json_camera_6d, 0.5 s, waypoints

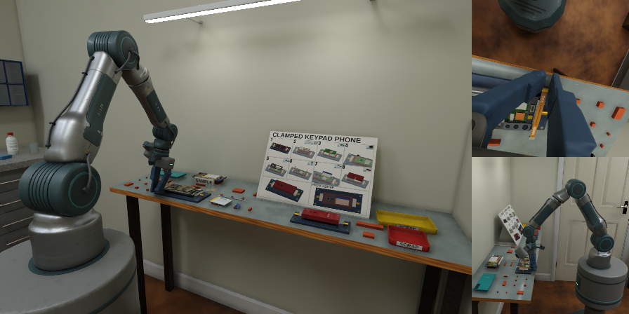R -339 136 1109, -21 97 13, -87 -24 42, 9. Base. Camera 405, 1 -98 -22
{"arm": {"position": [-0.339, 0.136, 1.109], "rotation": [-0.438, 0.023, -0.899, -0.874, -0.243, 0.420], "gripper": 0.009}, "base": [0.000, 0.000, 0.000]}

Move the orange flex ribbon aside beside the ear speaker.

{"arm": {"position": [-0.338, 0.144, 1.111], "rotation": [-0.435, 0.024, -0.900, -0.876, -0.245, 0.416], "gripper": 0.016}, "base": [0.000, 0.000, 0.000]}
